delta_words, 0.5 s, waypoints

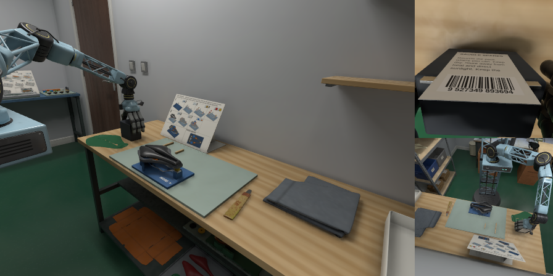R -467 437 1291, -1 100 0, 76 0 -65, 140, tips 0 -83 176, 30 80 179, 0 80 179, -30 80 178. Base. Camera 514, 1 36 93, 100 -4 0

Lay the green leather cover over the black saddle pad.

R up 64 close 1t500500500i500500500m500500500r500500500 B500500500
